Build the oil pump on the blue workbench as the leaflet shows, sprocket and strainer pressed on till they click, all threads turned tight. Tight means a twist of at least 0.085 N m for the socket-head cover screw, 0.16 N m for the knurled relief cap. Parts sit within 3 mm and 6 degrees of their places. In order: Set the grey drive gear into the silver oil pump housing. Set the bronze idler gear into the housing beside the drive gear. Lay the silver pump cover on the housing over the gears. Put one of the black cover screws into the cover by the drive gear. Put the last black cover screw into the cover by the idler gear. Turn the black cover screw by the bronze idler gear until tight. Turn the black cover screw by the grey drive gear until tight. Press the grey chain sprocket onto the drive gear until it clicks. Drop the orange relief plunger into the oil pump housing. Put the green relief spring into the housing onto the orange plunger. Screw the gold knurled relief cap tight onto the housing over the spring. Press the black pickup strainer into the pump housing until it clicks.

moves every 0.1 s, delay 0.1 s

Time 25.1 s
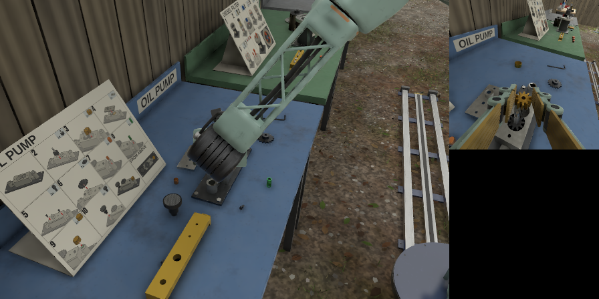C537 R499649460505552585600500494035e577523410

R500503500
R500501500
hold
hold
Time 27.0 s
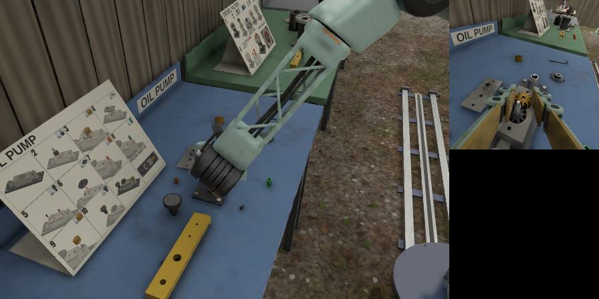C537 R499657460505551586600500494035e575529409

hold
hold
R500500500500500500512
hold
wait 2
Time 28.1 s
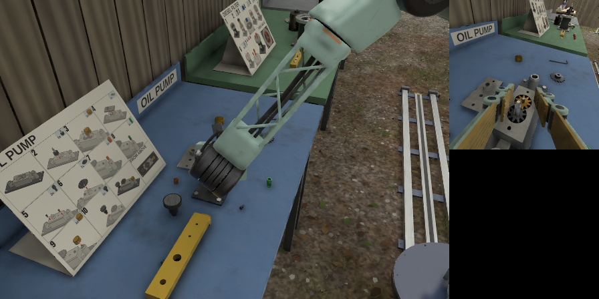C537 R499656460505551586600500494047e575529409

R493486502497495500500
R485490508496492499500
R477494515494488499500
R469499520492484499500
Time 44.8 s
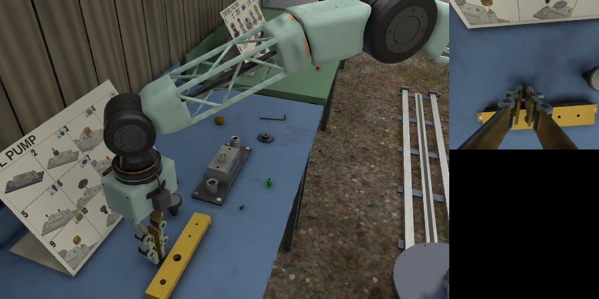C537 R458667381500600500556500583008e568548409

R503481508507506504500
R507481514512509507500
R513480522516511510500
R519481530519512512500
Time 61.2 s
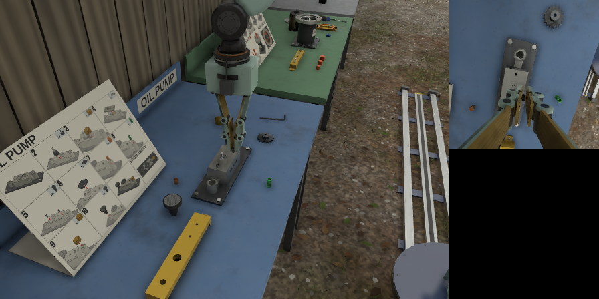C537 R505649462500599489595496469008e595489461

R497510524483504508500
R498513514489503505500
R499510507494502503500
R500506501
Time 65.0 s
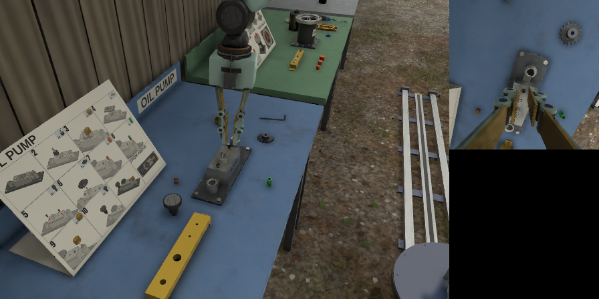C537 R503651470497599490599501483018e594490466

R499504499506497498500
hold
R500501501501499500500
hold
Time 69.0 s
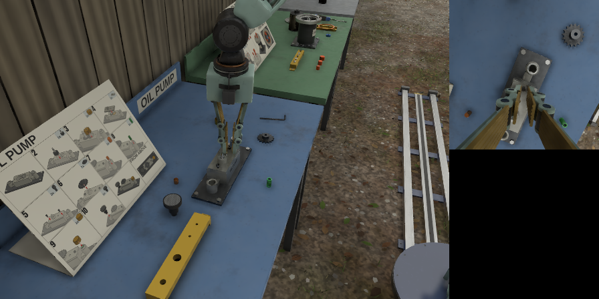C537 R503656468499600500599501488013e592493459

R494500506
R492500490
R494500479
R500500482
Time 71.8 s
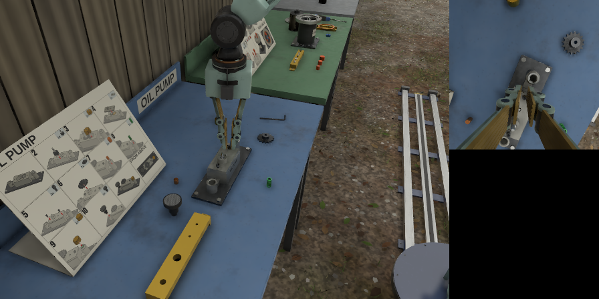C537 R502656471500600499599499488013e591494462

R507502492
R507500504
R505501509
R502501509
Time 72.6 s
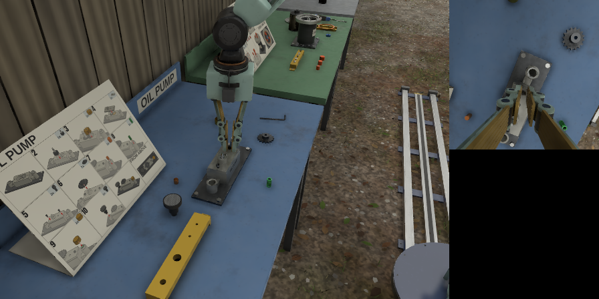C537 R503656469499600500599501488012e591493460

hold
hold
R499500500500500500488
hold
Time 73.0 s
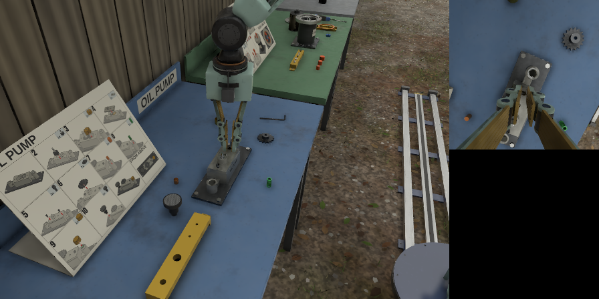C537 R502656469500600500599500488012e591494460

hold
hold
R500500500500503500500
R500500500500517500500
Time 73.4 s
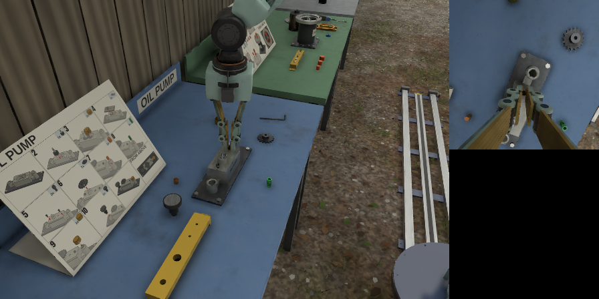C537 R502656469500600500599500487007e591494460

R500500500500532500500
R500500500500539500500
R500500500500540500500
R500500500500540500500
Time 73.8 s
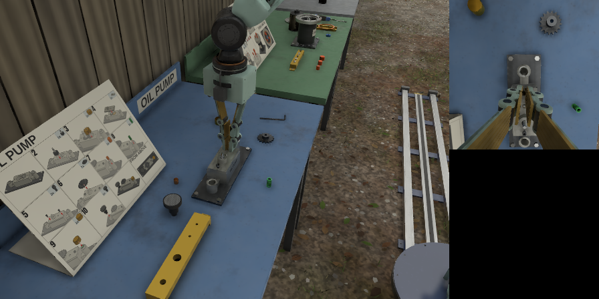C537 R502656469500600500583500444007e591494460

R500500500500527500500
R500500500500511500510
R500500500500502500504
hold
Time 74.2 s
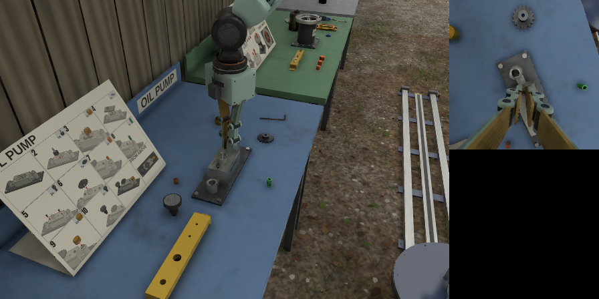C537 R502656469500600500560500420014e591494460

R500501500500499500500
hold
hold
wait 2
R500497500
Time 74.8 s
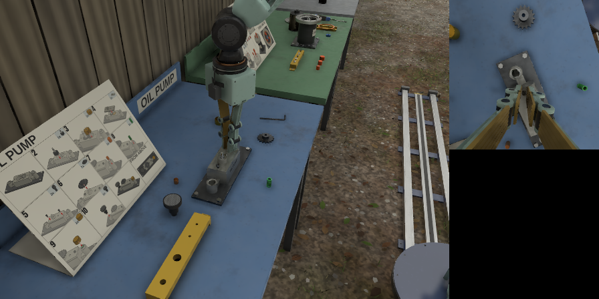C537 R502656469500600500561500421012e591494460

R500493500500500500506
R499488499500498500500
R498486496500496500500
R496485490500492500500
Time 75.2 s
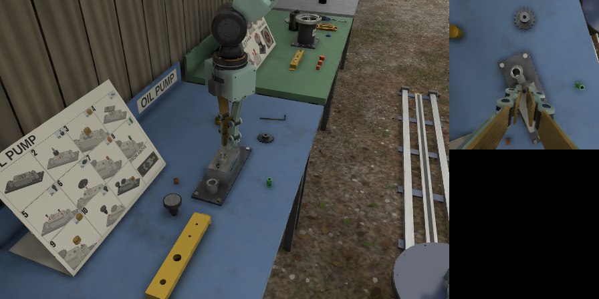C537 R502652469500600500563500422016e592492460

R493485483500488499500
R490487474500485499500
R487491467500483500500
R486496466500482500500
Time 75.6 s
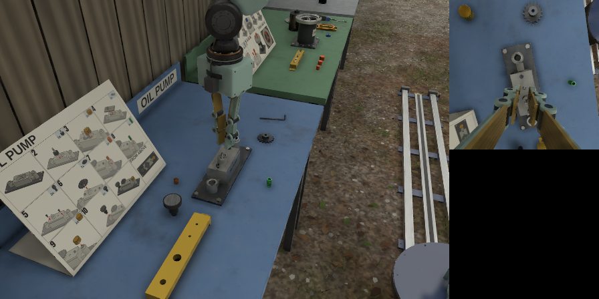C537 R499646460500600500577500436018e593491456

R488503468499482500500
R491511476499484500500
R494516484499487500500
R496515492499491501500
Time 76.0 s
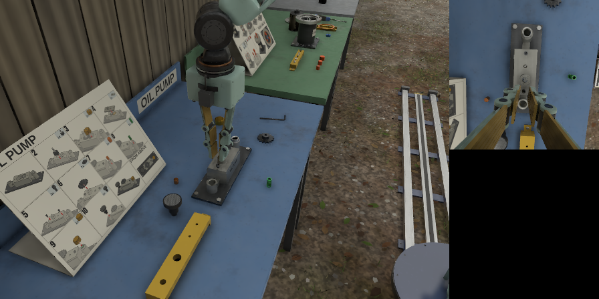C537 R494648448501600500591499457018e590495448

R499511498499496501500
hold
hold
hold
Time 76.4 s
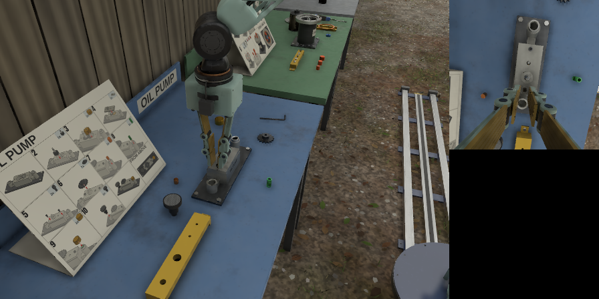C537 R493652447500600500593500463018e588497447

R500500500
R500501500500500500494
R500502500
R500503499
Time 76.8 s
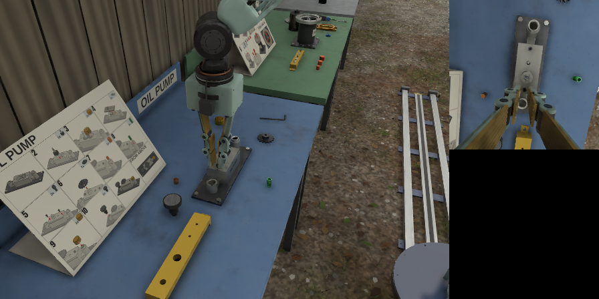C537 R493652447500600500593500463012e588497447

R500506499
R500508499
R500507500501499500500
R500504500
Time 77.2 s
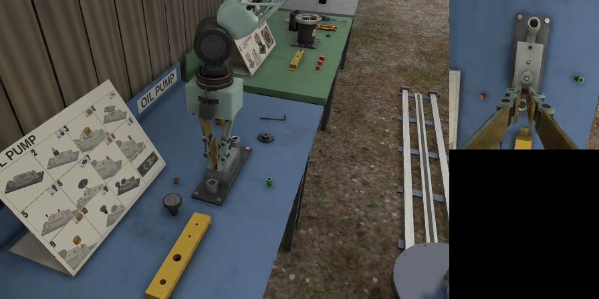C537 R493655446500600500593500463012e587499447

R503502498500500501500
R505501498
R506499502
R505500505
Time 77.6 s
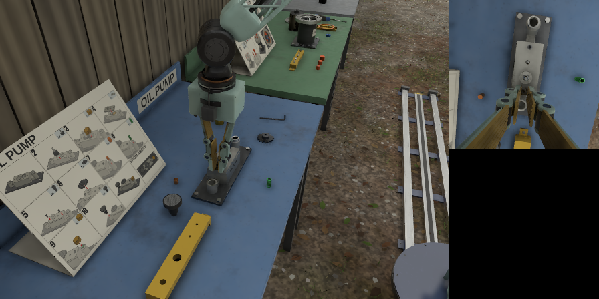C537 R494656446499600500593501463013e587498446

R500500506
R494500504
R490500496
R492500489
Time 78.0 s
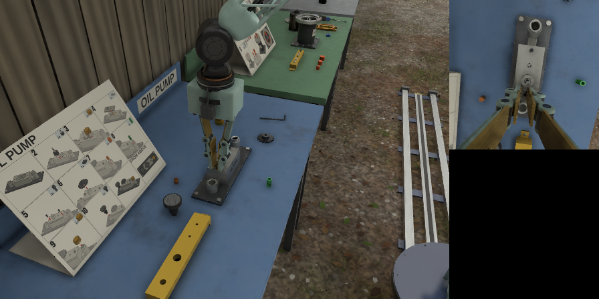C537 R493656448500600500593500464013e587499448

R498500489
R506500495
R510500504
R508500511
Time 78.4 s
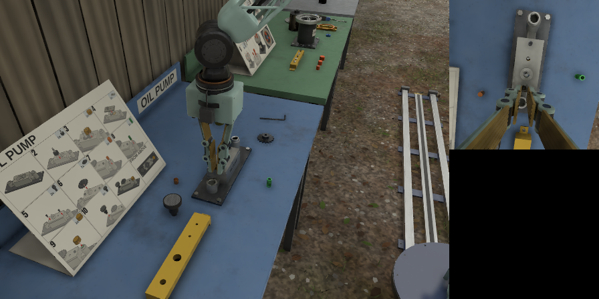C537 R493656444499600500593501464013e587499445

R502500511
R494500506
R490500497
R492500489
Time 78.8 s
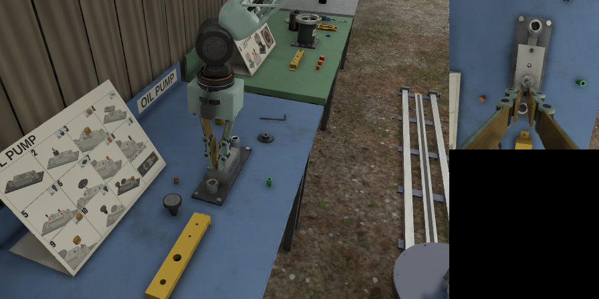C537 R493656448500600500593500464013e587499448

R498500489
R505500494
R509500503
R508500511
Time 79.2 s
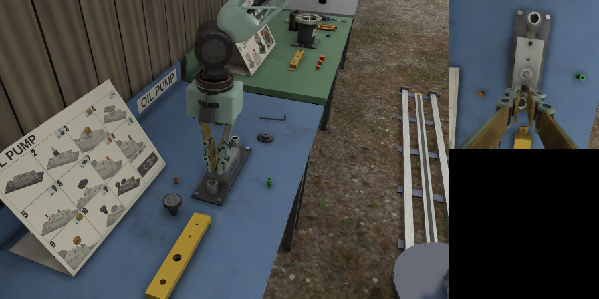C537 R493656444499600500593501464013e587499445

R502500512
R494500506
R490500496
R492500489
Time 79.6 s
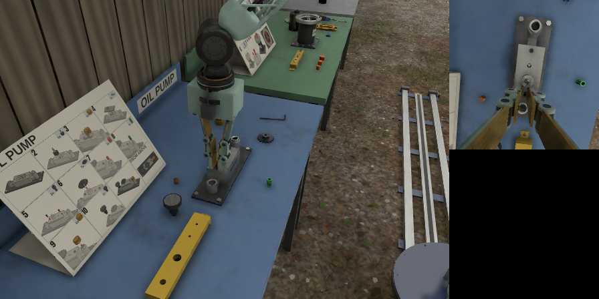C537 R493656448500600500593500464013e587499448

R498500489
R506499494
R509499503
R508500511
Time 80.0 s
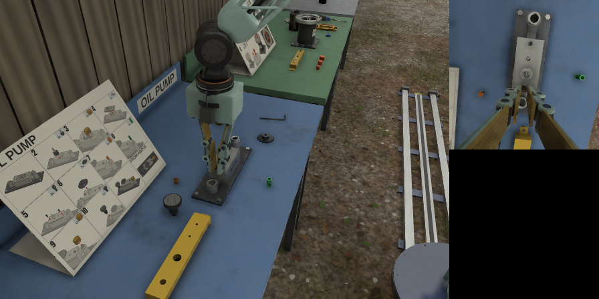C537 R493656444499600500593501464013e587499445

R502499512
R495500507
R491500497
R492500489
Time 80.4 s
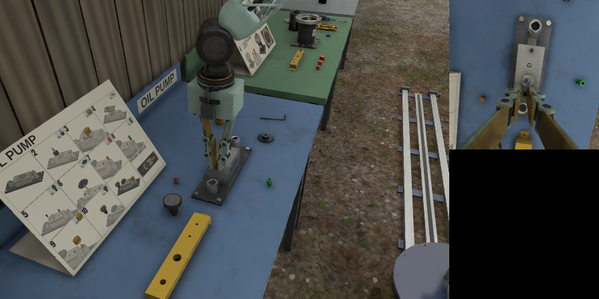C537 R493656448500600500593500464013e587499448

R498500489
R505500494
R509500503
R508500511
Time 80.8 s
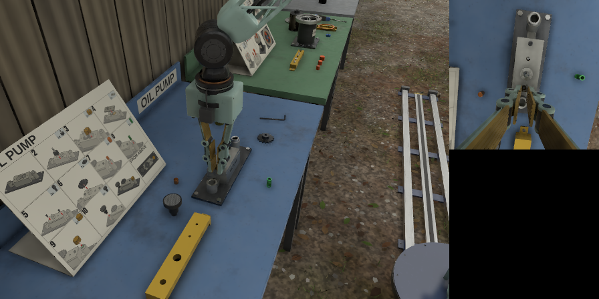C537 R493656444499600500593501463013e587499445

R502500511
R494500506
R490500497
R492500490
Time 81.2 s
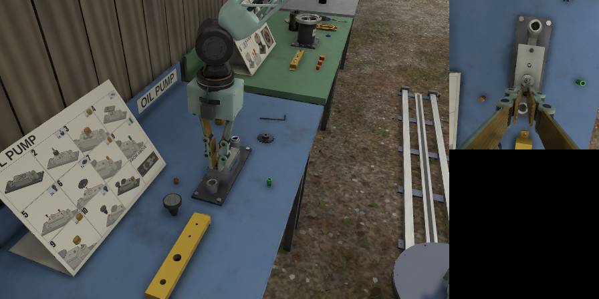C537 R493656448500600500593500464013e587499448

R498500489
R505500494
R509500503
R508500510
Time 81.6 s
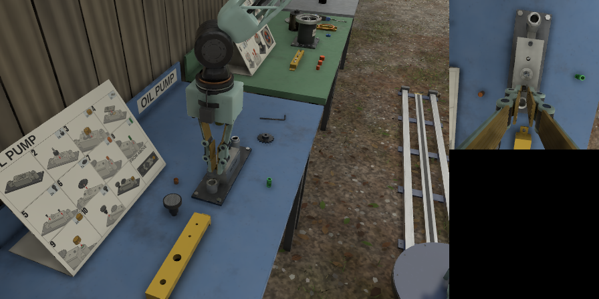C537 R493656445499600500593501464013e587499445

R502500511
R494500506
R491500497
R492500490
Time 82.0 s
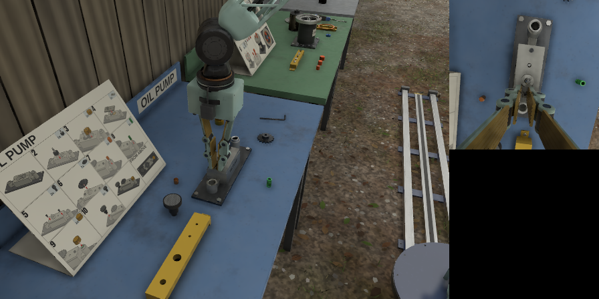C537 R493656448500600500593500464013e587499448

R498500489
R505500493
R508500500
R506500505
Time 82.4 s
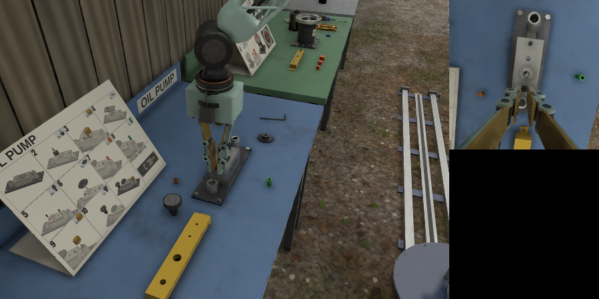C537 R493656444499600500593501463013e587499445

R503500506
R500500504
R498500501
hold
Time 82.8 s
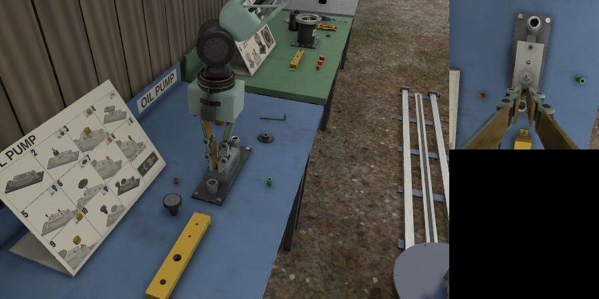C537 R493656446499600500593501464012e587498447

R500500500
hold
R501500500
R503500499
R506500498500500499500
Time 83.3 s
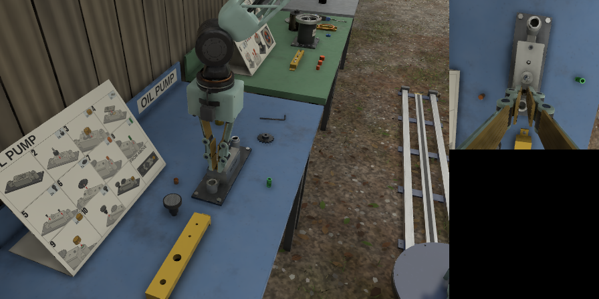C537 R493656446500600500593500463012e587499447

R506500501
R506500505
R501500506
R494500504
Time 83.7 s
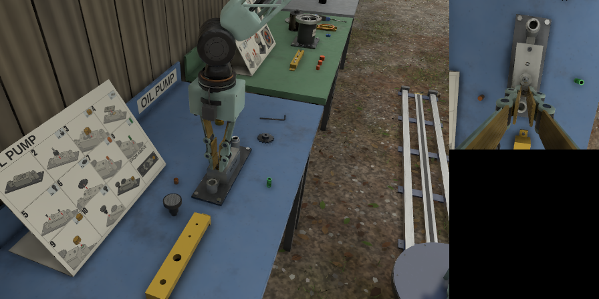C537 R494656447499600500593501464013e587498447

R491500497
R493500490
R498500489
R506500493
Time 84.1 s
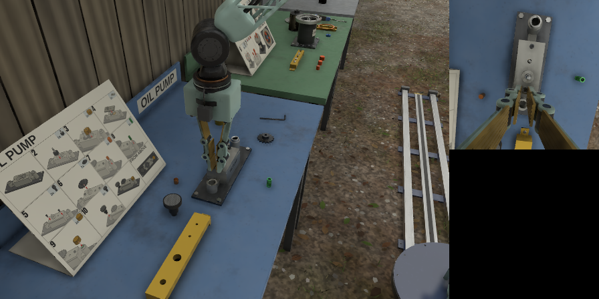C537 R492656445501600500593499463012e586500447

R510500503
R508500511
R502500511
R495500506
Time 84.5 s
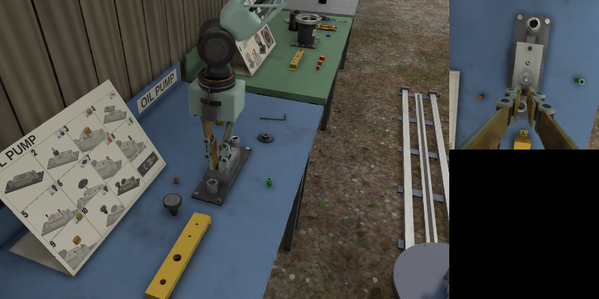C537 R494656447499600500593501464013e587498447

R491500497
R493500490
R498500489
R506500493
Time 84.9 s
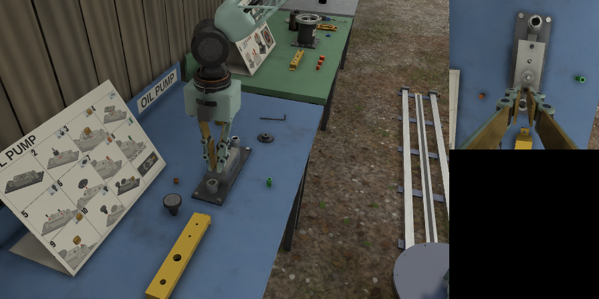C537 R492656445501600500593499463012e586500446

R510500503
R508500511
R502500511
R495500506
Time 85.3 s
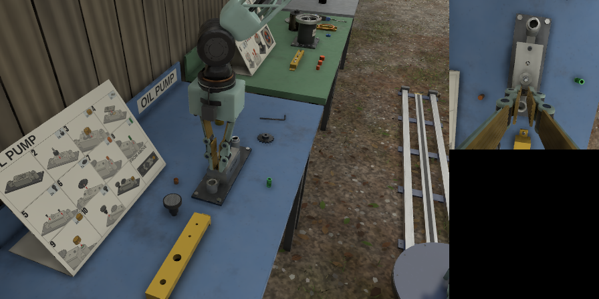C537 R494656447499600500593501464013e587498447

R491501497
R493501490
R499501489
R506502493
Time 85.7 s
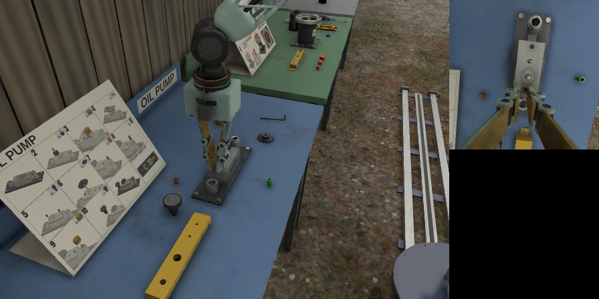C537 R492656445501600500593499463012e586500447

R509500503
R508500511
R503500512
R495500506
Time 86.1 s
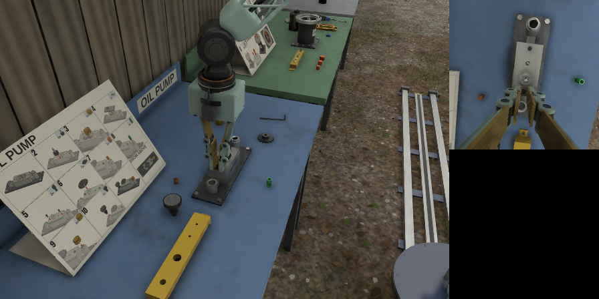C537 R494656447499600500593501464013e587498447

R491500496
R492500489
R498500489
R506500494
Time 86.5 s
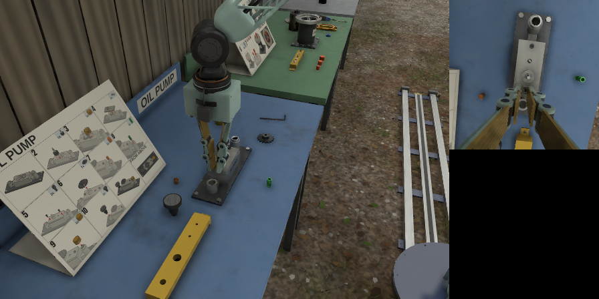C537 R492656445501600500593499463012e586501446

R510499503
R508500511
R503500511
R495500506
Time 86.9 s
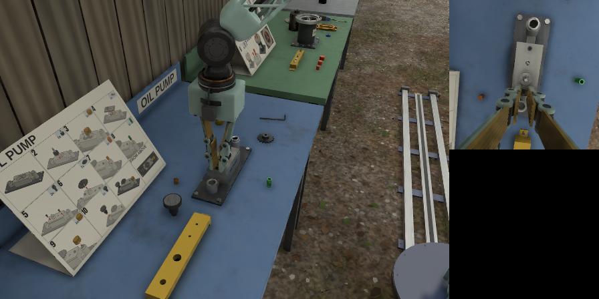C537 R494656447499600500593501464013e587498447

R491501497
R493501490
R498501489
R506501494
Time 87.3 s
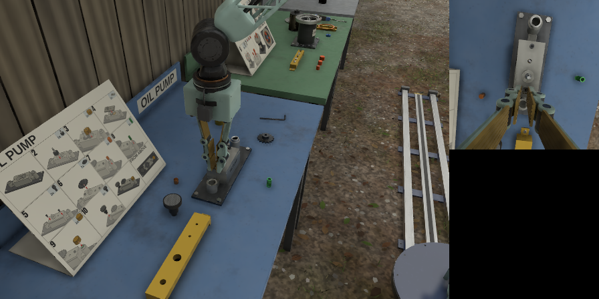C537 R492656445501600500593499463012e586500446

R510500503
R508500510
R502500511
R495500506
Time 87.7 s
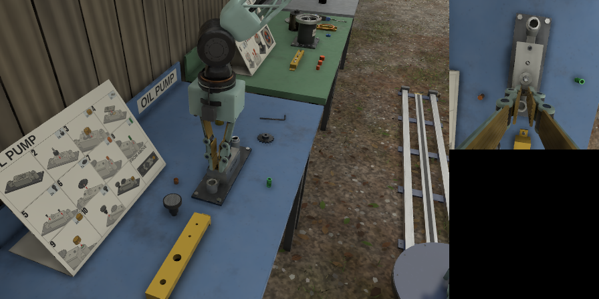C537 R494656447499600500593501464013e587498447

R491500497
R493500489
R499500489
R506501494
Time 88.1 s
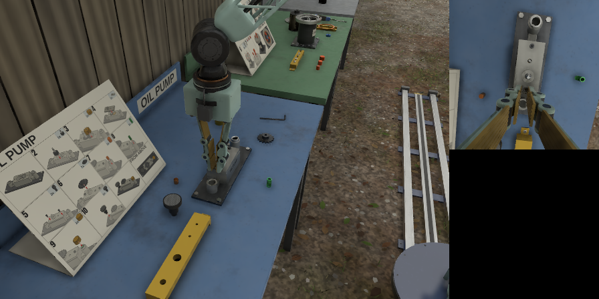C537 R492656445501600500593499463012e586500446

R508500500
R506500505
R504500506
R500501504499498499500
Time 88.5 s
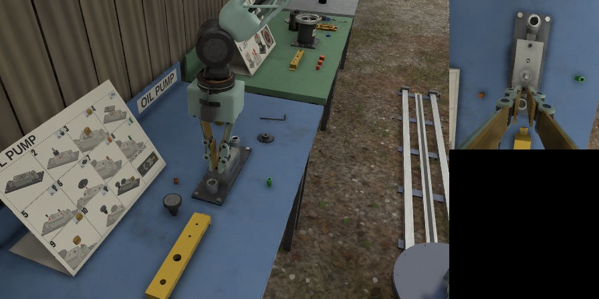C537 R494656446499600500593501464013e587498446

R499501501500484499500
R501500500500468499500
R501499499500470500500
R500500500500486500500
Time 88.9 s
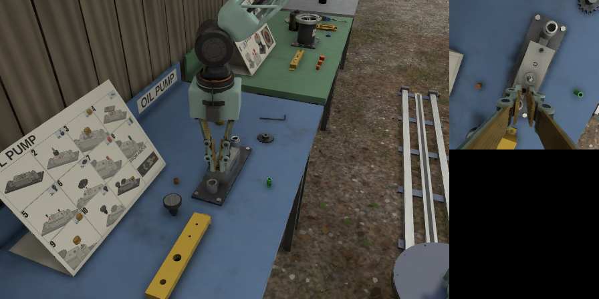C537 R494656446500600500600500494012e587499447

R500500500500497500500
hold
hold
hold
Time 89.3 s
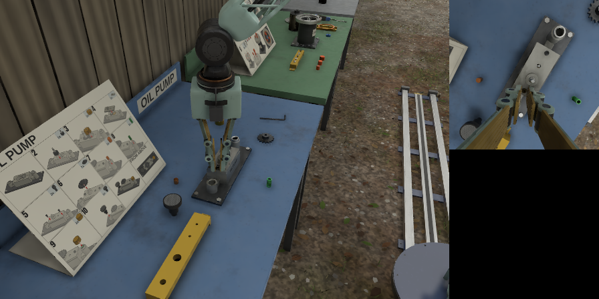C537 R494656446500600500600500501012e587499447

R500501500500500500488
hold
hold
hold
